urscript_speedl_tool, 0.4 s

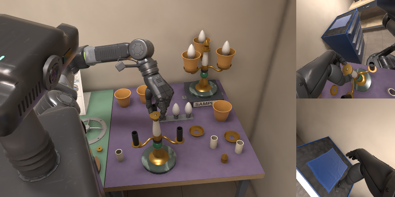R 307 300 -105, 0 100 0, 93 0 37, 96, tips 15 -12 123, 21 106 124, 4 106 125, -13 107 122, -28 104 102. L -19 563 616, -13 98 -11, -66 0 75, 20, tips 16 -23 124, 15 -71 125, 7 -44 64, -10 -42 58, -22 -41 52. Base. Camera 811, -5 62 78, 100 8 0

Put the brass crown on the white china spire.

speedl(in_tool([0.000, 0.000, 0.000, 0.00, 0.00, 0.00]), a=5) # right
rq_move(0) # right
set_thumb([0.000, 0.000, 0.000]) # right
set_index([0.000, 0.000, 0.000]) # right
set_middle([0.000, 0.000, 0.000]) # right
set_ring([0.000, 0.000, 0.000]) # right
set_little([0.000, 0.000, 0.000]) # right
speedl(in_tool([-0.001, 0.000, 0.018, 0.00, 0.00, 0.00]), a=5) # left
rq_move(241) # left
set_thumb([0.000, 0.000, 0.000]) # left
set_index([0.000, 0.000, 0.000]) # left
set_middle([0.000, 0.000, 0.000]) # left
set_ring([0.000, 0.000, 0.000]) # left
set_little([0.000, 0.000, 0.000]) # left
set_base([0.000, 0.000, 0.000])
